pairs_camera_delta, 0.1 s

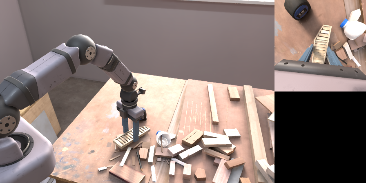R -29 198 1199, 2 85 53, 66 39 -65, 59. Camera 832, -2 -85 -53

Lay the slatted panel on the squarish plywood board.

position x=+0 y=+0 z=+0 grip=-6
